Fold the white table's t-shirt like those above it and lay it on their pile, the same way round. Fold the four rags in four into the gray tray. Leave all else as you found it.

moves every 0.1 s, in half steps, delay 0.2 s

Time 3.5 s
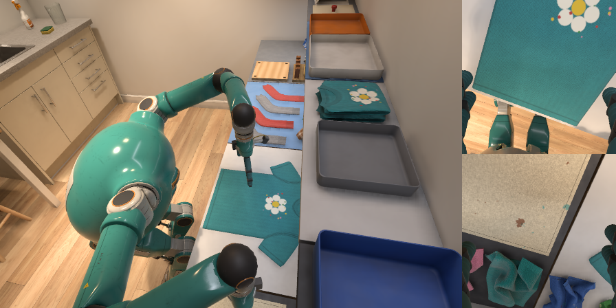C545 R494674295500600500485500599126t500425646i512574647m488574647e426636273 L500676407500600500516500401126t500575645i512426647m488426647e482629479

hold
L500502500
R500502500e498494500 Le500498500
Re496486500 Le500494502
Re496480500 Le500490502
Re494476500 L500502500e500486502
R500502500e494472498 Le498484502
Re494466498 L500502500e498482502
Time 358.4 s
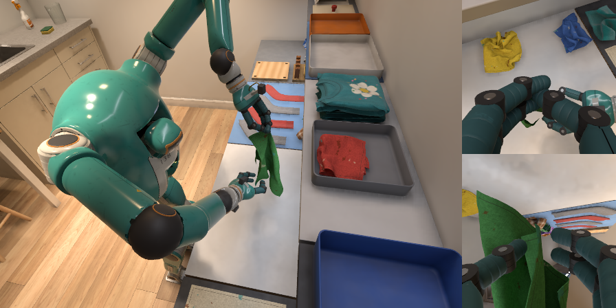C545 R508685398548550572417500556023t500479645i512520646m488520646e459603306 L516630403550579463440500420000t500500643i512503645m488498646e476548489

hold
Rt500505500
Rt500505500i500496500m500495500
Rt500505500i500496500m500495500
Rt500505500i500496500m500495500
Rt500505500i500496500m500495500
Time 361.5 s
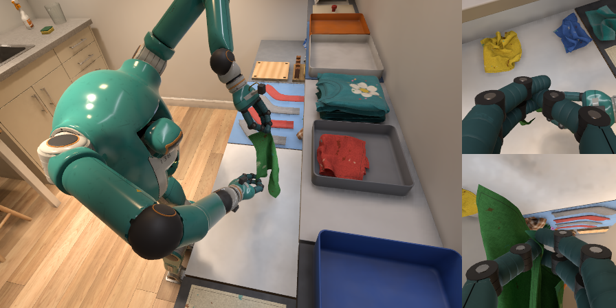C545 R508685398548550572417500556000t500496646i512505646m488502647e459603306 L516630403550579463440500420000t500500643i512503645m488498646e476548489

R500500498e476540473
Re479538477
Re481532481
Re483530485
Re483528487
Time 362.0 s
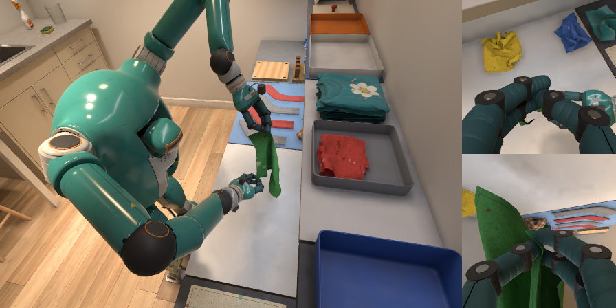C545 R508685398548550572417500556000t500496646i512505646m488502647e454610301 L516630403550579463440500420000t500500643i512503645m488498646e476548489

R500500500e485526489
Re487526489
Re486524491
Re486524493
Re484522493
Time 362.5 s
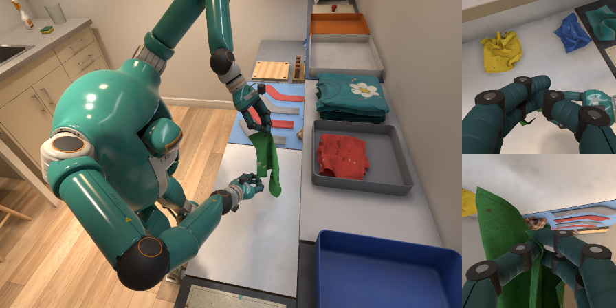C545 R508685398548550572417500556000t500496646i512505646m488502647e450618298 L516630403550579463440500420000t500500643i512503645m488498646e476548489

Re486526493
Re486526493
Re484528493
Re482528495
Re480532497
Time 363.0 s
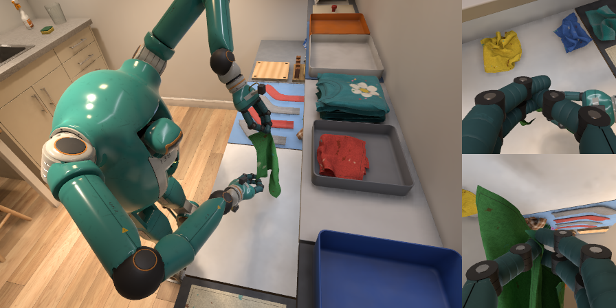C545 R508685398548550572417500556000t500496646i512505646m488502647e446626295 L516630403550579463440500420000t500500643i512503645m488498646e476548489

R500500500e478538497
Re476542497
R500502498e474548501
R500498496498500500500e478534499 L500500500500502500500
R497498490494498500500e492504496 L498500502
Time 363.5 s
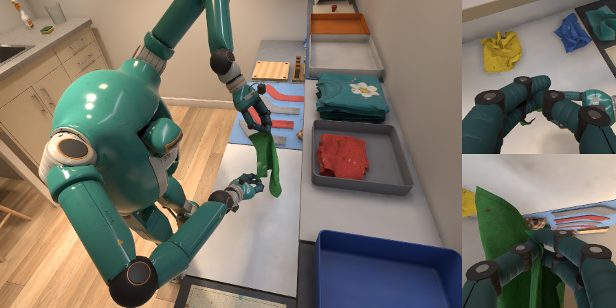C545 R508685398548550572417499556000t500496646i512505646m488502647e441633295 L516630403550579463440500420000t500500643i512503645m488498646e476548489

R493496482490496501500 L498504506502504502500
R489494475486496505500 L496504506502506502500
R488492467482496507500 L496506508500506502500
R484490465480496507500 L493510510502506502500
R484486465477496509500 L491512512502508500500
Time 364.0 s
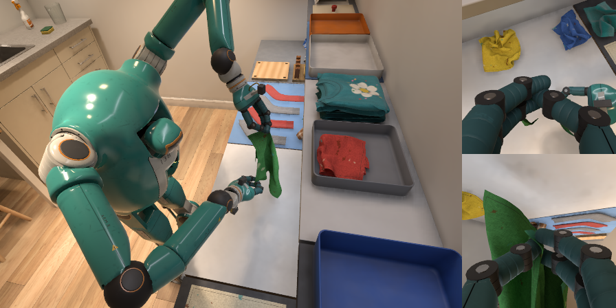C545 R506684393545557569415502553000t500496646i512505646m488502647e440629292 L515631404547579462438500422000t500500643i512503645m488498646e476549491

R482486465475494509500t500530480 L489512511502508500500
R484484467475494509500 L489512511502508502500
R484484471477494509500 L489514511502508502500t500477484
R482482471477494509500 L489516513502510502500
R482480473477494509500 L489516513502512502500
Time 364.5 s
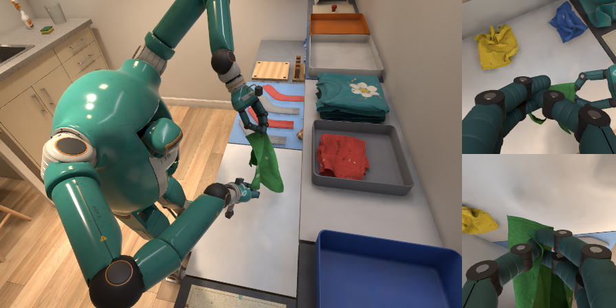C545 R502681383537574556413507548000t500496646i512504646m488502647e441615289 L513634407544581460432500426000t500500643i512503645m488498646e476550495

R482478473475494509500 L489518515504512504500e495500512
R480478473475494509500 L487520515504512504500
R480474473475494509500 L485522515504512502500
R479474475477494509500 L483524517504512502500
R479472479477494509500 L485524517504512502500
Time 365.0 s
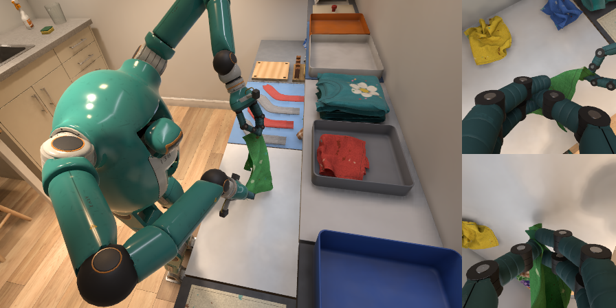C545 R496675375528587541410510542000t500496646i512504646m488503647e442604289 L509639411537583458425500434000t500500643i512503645m488498646e475552499

R481470481475494509500 L485526517504512504500
R483470487475496509500 L483526515504512504500
R482472493475496509500 L483524513504512502500
R482472497477494509500 L485524513504512502500
R484470499477494509500 L485526513504512502500
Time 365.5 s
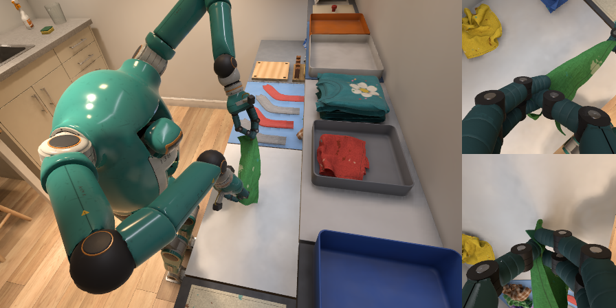C545 R491668370521595524407512535000t500496646i512504646m488503647e444596291 L505645415530585457419500442000t500500643i512503645m488498646e476554502

R486470501475494509500 L485526513504510502500
R486470503475494509500 L485524511502510502500
R486468503477494509500i500479488 L485524511502512502500e507522512
R486468503477494509500 L485526511504512500500e509522515
R488470503477496509500 L487524509504510500500
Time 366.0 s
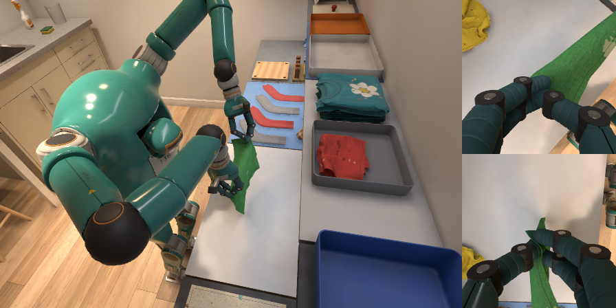C545 R487660369512599503404511527000t500497645i512503646m488503647e451588299 L501652418524587457413500451000t500500643i512503645m488498646e477558504

R488474505479496509500 L488522507502510502500
R490478503484496507500 L490518505502508502500
R494484502488498503500 L492514506502504500500
R496490502494498502500
L500502500500502500500
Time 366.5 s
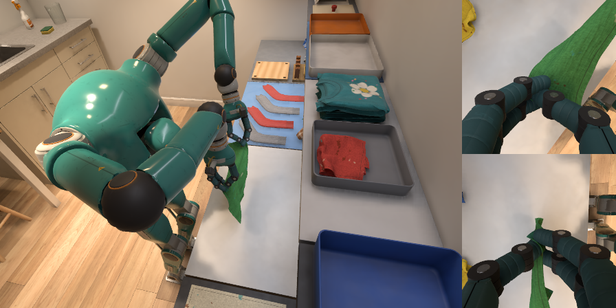C545 R483653369505599484403509521000t500497645i512503646m488503647e456581308 L497658421519588457409500459000t500500643i512503645m488498646e479562506

hold
hold
hold
hold
hold
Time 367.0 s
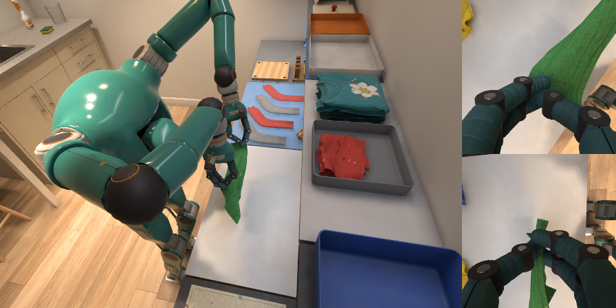C545 R483651369505598482402509520000t500497645i512500644m488503647e457580310 L497659421519588457408500461000t500500643i512503645m488498646e479562506

hold
hold
hold
hold
hold
